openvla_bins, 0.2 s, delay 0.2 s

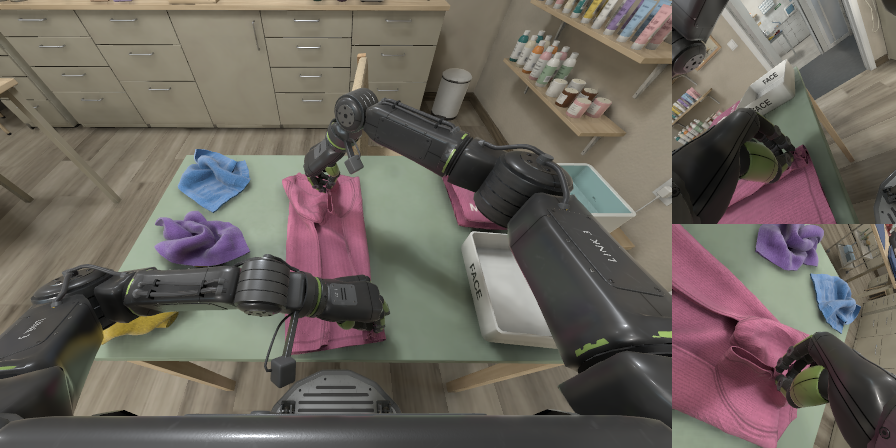R -18 -99 654, 23 41 88, -97 15 18, 0, tips 17 47 121, 24 58 125, 3 55 124, -12 51 122, -28 54 109. L 61 184 465, 30 59 75, -95 27 17, 0, tips 16 -45 122, 22 -57 127, 4 -50 124, -13 -48 122, -28 -49 109. Base. Head 0 52. Camera 521, 0 -62 -79

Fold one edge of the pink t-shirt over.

125 130 129 129 129 128 0 128 128 128 128 128 128 128 128 128 128 128 128 128 128 128 126 129 128 128 129 127 0 128 128 128 128 128 128 128 128 128 128 128 128 128 128 128 128 128 128 128 128
